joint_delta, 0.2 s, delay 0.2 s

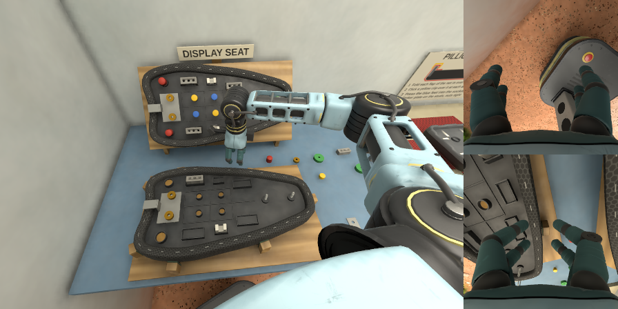R joints 75 55 -85 101 -103 86 -93, 478 -254 947, 2 -5 -100, 76 -64 5, 36, tips 18 -26 131, 19 26 131, -19 26 131, -19 -26 131. L joints -21 28 -41 51 -163 18 -30, 63 318 485, 0 0 -100, 48 -88 0, 112, tips 19 66 131, 19 -66 131, -19 -66 131, -19 66 131. Torso joints 756. Base. Head -29 50. Camera 119 -37 1452, 56 -31 -77, -48 -88 0

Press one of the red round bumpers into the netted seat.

R492656519442524443166499t500500500i500501500m500500500r500500500 L500500500500500501500500 B500500500
